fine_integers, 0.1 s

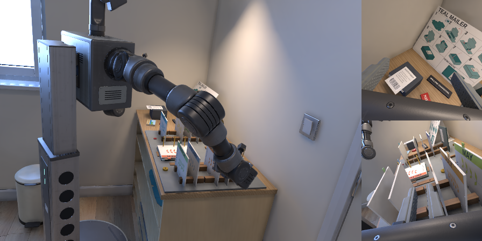R 371 -492 157, 40 89 -24, 89 -43 -11, 18. L 584 341 320, 85 20 -49, 24 -97 2, 110. Base. Camera -417 -1123 652, 62 71 -33, 77 -62 12
37103,-49197,15723,-17596,-9978,-12833,1771,58444,34124,32036,-26053,-3259,-15285,11000,0,0,0

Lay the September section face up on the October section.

39532,-50387,13915,-18135,-11546,-12780,1771,58426,34164,32033,-26049,-3262,-15292,11000,7,-2,4
